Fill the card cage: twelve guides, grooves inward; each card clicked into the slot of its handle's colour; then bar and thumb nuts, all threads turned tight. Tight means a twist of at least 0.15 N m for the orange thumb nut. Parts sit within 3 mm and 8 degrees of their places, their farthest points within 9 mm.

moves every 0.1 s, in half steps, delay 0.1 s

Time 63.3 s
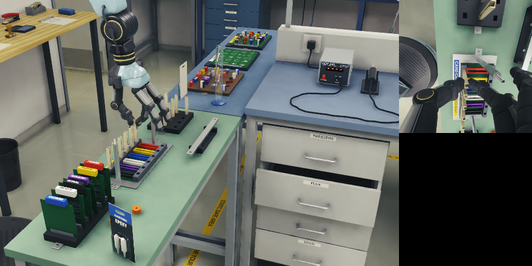C527 R451652576508600497594491466001t500488675i530595676m500512678r470594676e394479590

R500518500
R500520500
R500524500t500526486m500454470
R498526499t500527485
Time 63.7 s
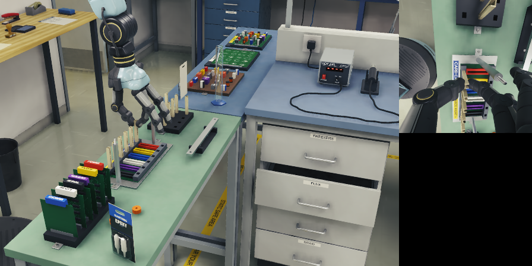C527 R451653576509600498594491466000t500489674i530595676m500512678r470594676e395480590

R498526499
R497524501
R500500500
hold
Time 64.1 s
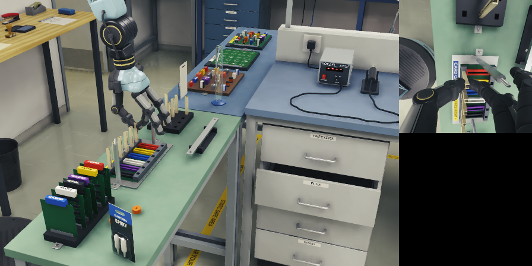C527 R451655576509600497594490466000t500489674i530595676m500513678r470594676e397481589

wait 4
R499502502t500520490m500466482
Rt500506497m500489496
Rt500499500m500499500
Rm500500499
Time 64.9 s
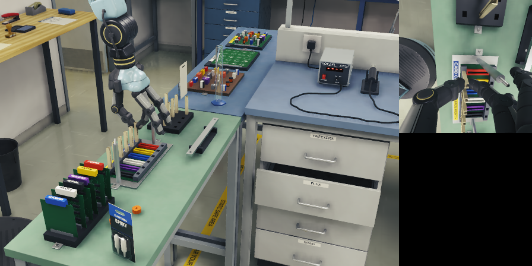C527 R451654576509600497594491466002t500488675i530595676m500513678r470594676e396481589

Rt500499500
R500498500t500499500m500500499
R500486500t500497500m500502500
R500468500t500496500m500502500
R500440500m500502500
